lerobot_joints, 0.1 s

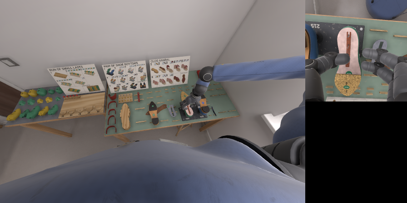R joints 83 57 -116 126 -66 -21 57, 501 -313 156, -3 0 -100, -14 99 0, 24, tips 0 -24 158, 15 22 160, -15 22 159. Torso joints 946. Base. Camera 122 -9 943, 49 0 -87, -1 -100 0
{"j1.pos": 82.7, "j2.pos": 56.6, "j3.pos": -116.2, "j4.pos": 125.7, "j5.pos": -65.9, "j6.pos": -20.6, "j7.pos": 57.2, "grip.pos": 15, "thumb_x.pos": 0.0, "thumb_y.pos": -24.4, "thumb_z.pos": 158.2, "index_x.pos": 15.2, "index_y.pos": 21.7, "index_z.pos": 159.8, "middle_x.pos": -15.2, "middle_y.pos": 21.7, "middle_z.pos": 159.5, "t1.pos": 945.5, "forward.pos": 0.0, "left.pos": 0.0, "turn_left.pos": 0.0}

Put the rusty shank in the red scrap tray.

{"j1.pos": 82.1, "j2.pos": 58.1, "j3.pos": -116.4, "j4.pos": 126.1, "j5.pos": -64.7, "j6.pos": -22.7, "j7.pos": 56.1, "grip.pos": 15, "thumb_x.pos": 0.0, "thumb_y.pos": -23.8, "thumb_z.pos": 158.0, "index_x.pos": 15.2, "index_y.pos": 22.7, "index_z.pos": 159.8, "middle_x.pos": -15.2, "middle_y.pos": 22.5, "middle_z.pos": 159.6, "t1.pos": 945.5, "forward.pos": 0.0, "left.pos": 0.0, "turn_left.pos": 0.0}
